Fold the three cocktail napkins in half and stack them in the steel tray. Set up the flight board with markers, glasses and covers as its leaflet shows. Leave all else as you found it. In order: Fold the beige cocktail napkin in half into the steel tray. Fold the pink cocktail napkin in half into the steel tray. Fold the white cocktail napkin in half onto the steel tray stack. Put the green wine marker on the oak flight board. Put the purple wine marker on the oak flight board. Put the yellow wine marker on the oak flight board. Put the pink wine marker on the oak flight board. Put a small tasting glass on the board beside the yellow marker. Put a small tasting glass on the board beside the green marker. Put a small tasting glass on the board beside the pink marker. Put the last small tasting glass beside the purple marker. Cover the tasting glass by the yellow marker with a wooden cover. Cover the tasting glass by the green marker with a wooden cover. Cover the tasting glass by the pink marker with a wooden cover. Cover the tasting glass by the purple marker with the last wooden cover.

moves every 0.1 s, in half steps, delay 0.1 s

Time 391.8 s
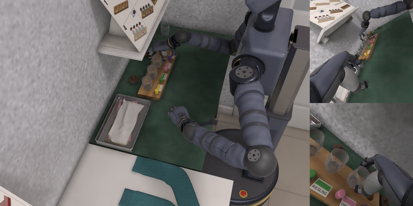C552 R483825577483598504404482520045t515516624i524576625m506576625r490543556l478541551e588811583 L510804461489594533530535411040t515481624i521426625m504426626r487425622l472423610e567732370

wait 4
Rt501508499i499496499m500496499
Rt500501500i500499500m500499500
Rt500499500i500501500m500501500
Rt500498500i500503500m500503500
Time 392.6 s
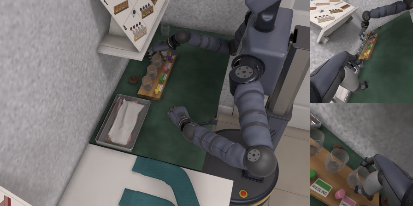C552 R483825577483599504404483520047t515514624i524576625m506576625r490543556l478541551e588811583 L510804461489594533530535411040t515481624i521426625m504426626r487425622l472423610e567732370

Rt500497500i500504500m500504500
Rt500493500i500508500m500508500r500499502l500499501
Rt500494500m500507500r500498504l500499503
Rt500496500r500496505l501498506
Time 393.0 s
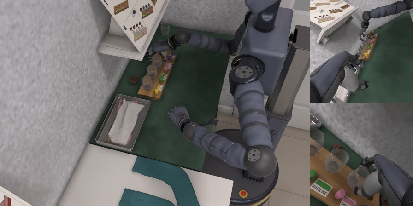C552 R483825577483599504404483520058t515510624i524583625m506582625r490543556l478541551e588811583 L510804461489594533530535411040t515481624i521426625m504426626r487425622l472423610e567732370

Rr500498506
Rl501499503
Rl500500502
Rr500500502l500500502
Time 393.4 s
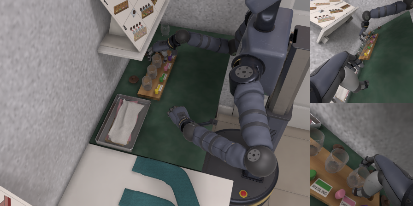C552 R483825577483599504404483520063t515507624i524585625m506585625r490540563l479539557e588811583 L510804461489594533530535411040t515481624i521426625m504426626r487425622l472423610e567732370

Rr500500502
Rt500501500r500500502l500500502
Rr500500502
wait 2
R500490500
R500478500
R500464500
